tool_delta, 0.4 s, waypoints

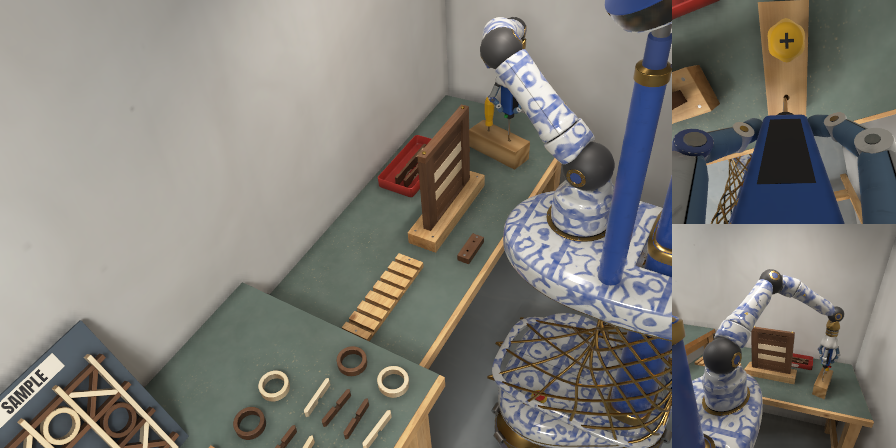R 351 1191 1664, 0 100 0, 99 0 13, 40, tips 0 -28 146, 28 15 146, -21 11 145. Base. Camera 1395, -11 69 72, 99 15 0

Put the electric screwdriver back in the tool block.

R500501508499500501485t502527487i468476479m519486488 B500500500
